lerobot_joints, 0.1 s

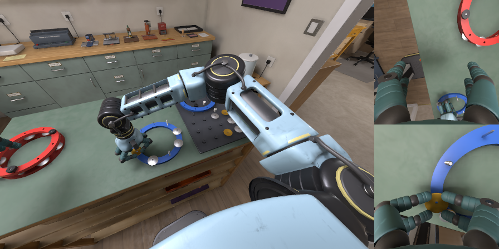R joints 101 8 -107 89 -79 75 -30, 434 38 36, 0 0 -100, 31 -95 0, 14, tips 19 -15 108, 19 15 108, -19 15 108, -19 -15 108. L joints 125 70 -107 104 -75 102 22, 437 343 199, 0 0 -100, 98 -21 0, 112, tips 19 66 131, 19 -66 131, -19 -66 131, -19 66 131. Torso joints 680. Base. Head -26 49. Camera 124 -33 497, 59 -29 -76, -44 -90 0
{"right_j1.pos": 100.8, "right_j2.pos": 7.8, "right_j3.pos": -107.1, "right_j4.pos": 88.8, "right_j5.pos": -78.9, "right_j6.pos": 74.7, "right_j7.pos": -29.9, "right_grip.pos": 12, "right_thumb_x.pos": 18.6, "right_thumb_y.pos": -14.9, "right_thumb_z.pos": 108.3, "right_index_x.pos": 18.6, "right_index_y.pos": 15.0, "right_index_z.pos": 108.1, "right_middle_x.pos": -18.6, "right_middle_y.pos": 15.1, "right_middle_z.pos": 107.8, "right_ring_x.pos": -18.6, "right_ring_y.pos": -15.1, "right_ring_z.pos": 107.9, "left_j1.pos": 124.6, "left_j2.pos": 69.9, "left_j3.pos": -107.2, "left_j4.pos": 104.1, "left_j5.pos": -75.1, "left_j6.pos": 102.1, "left_j7.pos": 21.6, "left_grip.pos": 100, "left_thumb_x.pos": 18.6, "left_thumb_y.pos": 66.1, "left_thumb_z.pos": 131.0, "left_index_x.pos": 18.6, "left_index_y.pos": -66.1, "left_index_z.pos": 131.0, "left_middle_x.pos": -18.6, "left_middle_y.pos": -66.1, "left_middle_z.pos": 131.0, "left_ring_x.pos": -18.6, "left_ring_y.pos": 66.1, "left_ring_z.pos": 131.0, "t1.pos": 680.0, "forward.pos": 0.0, "left.pos": 0.0, "turn_left.pos": 0.0, "pan.pos": -26.3, "tilt.pos": 49.1}

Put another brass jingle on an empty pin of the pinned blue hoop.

{"right_j1.pos": 100.3, "right_j2.pos": 7.6, "right_j3.pos": -107.4, "right_j4.pos": 88.6, "right_j5.pos": -79.2, "right_j6.pos": 74.3, "right_j7.pos": -29.8, "right_grip.pos": 0, "right_thumb_x.pos": 18.6, "right_thumb_y.pos": -12.3, "right_thumb_z.pos": 107.0, "right_index_x.pos": 18.6, "right_index_y.pos": 11.1, "right_index_z.pos": 106.0, "right_middle_x.pos": -18.6, "right_middle_y.pos": 11.2, "right_middle_z.pos": 105.7, "right_ring_x.pos": -18.6, "right_ring_y.pos": -11.4, "right_ring_z.pos": 105.8, "left_j1.pos": 124.6, "left_j2.pos": 69.9, "left_j3.pos": -107.2, "left_j4.pos": 104.1, "left_j5.pos": -75.1, "left_j6.pos": 102.1, "left_j7.pos": 21.6, "left_grip.pos": 100, "left_thumb_x.pos": 18.6, "left_thumb_y.pos": 66.1, "left_thumb_z.pos": 131.0, "left_index_x.pos": 18.6, "left_index_y.pos": -66.1, "left_index_z.pos": 131.0, "left_middle_x.pos": -18.6, "left_middle_y.pos": -66.1, "left_middle_z.pos": 131.0, "left_ring_x.pos": -18.6, "left_ring_y.pos": 66.1, "left_ring_z.pos": 131.0, "t1.pos": 679.9, "forward.pos": -0.1, "left.pos": -0.2, "turn_left.pos": 0.0, "pan.pos": -26.3, "tilt.pos": 49.0}
